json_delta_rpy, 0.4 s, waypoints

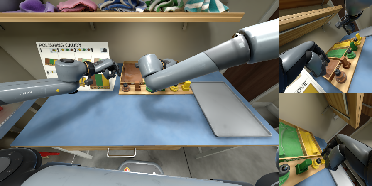R 569 -116 974, 27 -35 -90, 71 -56 43, 0, tips 23 43 81, 23 47 124, 6 44 75, -13 40 67. L 535 160 979, 34 -39 -86, -71 49 -51, 0, tips 23 -44 81, 24 -47 123, 6 -44 75, -13 -40 67. Base. Head 5 49. Camera 128 7 1297, 66 5 -75, 8 -100 0

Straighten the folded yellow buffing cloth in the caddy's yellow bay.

{"right": {"position": {"x": 0.0, "y": -1.1, "z": -0.9}, "thumb": {"thumb_x": 0.1, "thumb_y": 0.8, "thumb_z": 0.0}, "index": {"index_x": 0.0, "index_y": 1.5, "index_z": 0.5}, "middle": {"middle_x": 0.0, "middle_y": 0.7, "middle_z": -0.1}, "ring": {"ring_x": -0.1, "ring_y": 0.1, "ring_z": 0.7}}, "left": {"position": {"x": 0.2, "y": -1.3, "z": -0.2}, "rotation": {"roll": 0.0, "pitch": -0.1, "yaw": 0.1}, "thumb": {"thumb_x": 0.6, "thumb_y": 0.2, "thumb_z": -0.4}, "index": {"index_x": 0.0, "index_y": 0.6, "index_z": 0.6}, "middle": {"middle_x": 0.0, "middle_y": -0.5, "middle_z": 0.2}, "ring": {"ring_x": 0.3, "ring_y": 0.2, "ring_z": 0.4}}, "base": {"forward": 0.0, "left": 0.0, "turn_left": 4.1}}
